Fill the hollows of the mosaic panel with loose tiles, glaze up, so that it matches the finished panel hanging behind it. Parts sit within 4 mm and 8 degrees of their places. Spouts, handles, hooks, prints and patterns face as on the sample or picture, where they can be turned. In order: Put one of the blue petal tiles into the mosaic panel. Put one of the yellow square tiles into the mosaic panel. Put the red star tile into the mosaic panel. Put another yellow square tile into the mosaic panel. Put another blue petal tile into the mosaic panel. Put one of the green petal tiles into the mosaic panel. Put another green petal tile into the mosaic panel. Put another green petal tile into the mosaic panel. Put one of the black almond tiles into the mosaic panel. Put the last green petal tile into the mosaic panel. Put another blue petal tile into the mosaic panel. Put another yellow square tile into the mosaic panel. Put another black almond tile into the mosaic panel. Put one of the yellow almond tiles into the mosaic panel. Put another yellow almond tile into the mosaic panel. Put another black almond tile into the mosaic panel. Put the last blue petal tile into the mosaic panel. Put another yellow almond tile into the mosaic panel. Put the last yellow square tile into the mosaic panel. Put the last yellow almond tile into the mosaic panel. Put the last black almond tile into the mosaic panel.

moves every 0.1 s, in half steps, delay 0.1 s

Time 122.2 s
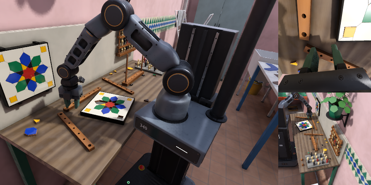C530 R430621421501600500600499500035e485509408

R420500457500438502500
R422508457500438500500
R424516457500438500500
R429522460500444500500
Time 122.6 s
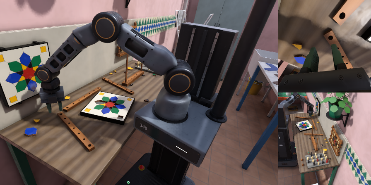C530 R410622410501600500586499551035e476524401

R437520466500450502500
R452516476500462502500
R469510483500476502500
R485506493
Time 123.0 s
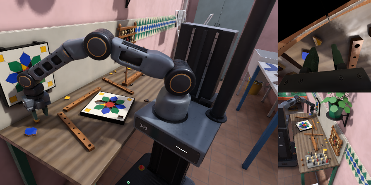C530 R398626403500600500564500576035e471536398

R494502497500498500500
R500500500500500500500
hold
hold
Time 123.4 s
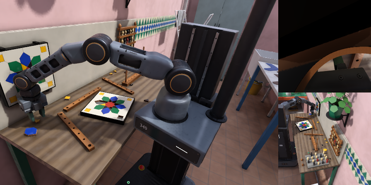C530 R397627402500600500562500578035e471537398

R498512502
R496524502500502500500
R498530502
R500526500500502500466
